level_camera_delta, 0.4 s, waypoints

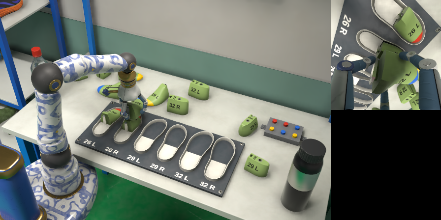R -138 1046 1208, 0 100 5, 38 -5 92, 67, tips 0 -34 145, 41 18 146, -42 19 146. Base. Camera 1156, 0 65 76, 100 -1 0

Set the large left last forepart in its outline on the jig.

R630499435500504499486t500504499i477495495m524495495 B500500500
